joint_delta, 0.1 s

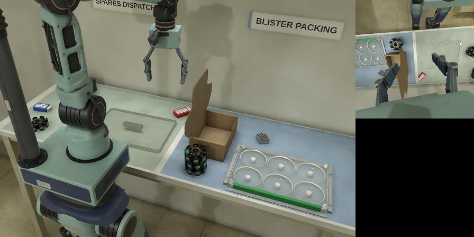R joints -2 -12 -27 118 -6 73 -34, 300 -157 354, 0 0 -100, -19 98 0, 106. Torso joints 420. Base. Camera -660 -565 897, 77 29 -56, 36 -93 1

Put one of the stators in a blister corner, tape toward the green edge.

R526508442529486460397500 B500500500
